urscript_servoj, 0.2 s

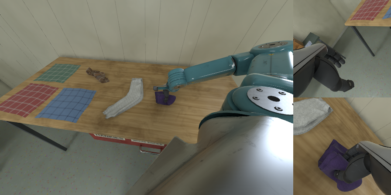R joints 89 93 -107 133 -138 74 -78, 356 -429 840, -10 12 -99, 65 -74 -15, 15, tips 15 34 124, 21 63 125, 4 65 125. L joints 96 75 -89 116 56 -70 65, 516 380 952, 0 0 -100, -95 -30 1, 50, tips 15 -14 124, 21 -79 125, 4 -79 125. Torso joints 263. Base. Head -45 48. Camera 141 -56 1316, 47 -47 -74, -71 -71 0
servoj([1.5547, 1.6213, -1.8635, 2.3252, -2.4149, 1.2852, -1.3639]) # right
rq_move(216) # right
set_thumb([0.015, 0.034, 0.124]) # right
set_index([0.021, 0.063, 0.125]) # right
set_middle([0.004, 0.065, 0.125]) # right
servoj([1.6826, 1.3113, -1.5580, 2.0273, 0.9719, -1.2280, 1.1307]) # left
rq_move(122) # left
set_thumb([0.015, -0.014, 0.124]) # left
set_index([0.021, -0.079, 0.125]) # left
set_middle([0.004, -0.079, 0.125]) # left
set_torso([0.263])
set_base([0.000, 0.000, 0.0000])
set_head([-0.7844, 0.8388])

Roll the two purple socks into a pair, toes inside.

servoj([1.5727, 1.6418, -1.8318, 2.3123, -2.2524, 1.2721, -1.4656]) # right
rq_move(253) # right
set_thumb([0.015, 0.036, 0.124]) # right
set_index([0.021, 0.060, 0.125]) # right
set_middle([0.004, 0.064, 0.124]) # right
set_base([0.000, 0.000, -0.0001])
